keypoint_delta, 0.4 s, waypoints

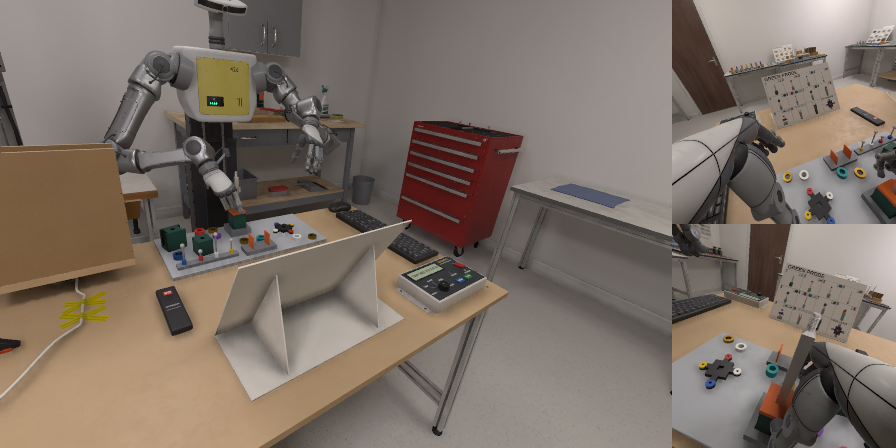R -302 458 1053, 28 94 20, 59 -1 -81, 33, tips 14 16 125, 16 85 126, 7 47 79, -11 44 71. L -100 306 1158, -33 91 -25, -60 0 80, 104, tips 9 10 133, 25 -112 135, 7 -113 135, -11 -113 131. Base. Camera 557, 4 42 91, 100 -10 0

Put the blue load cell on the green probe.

R426474412494511478460511452t500500500i500500500m500500501r500500501 L500500500 B500500500
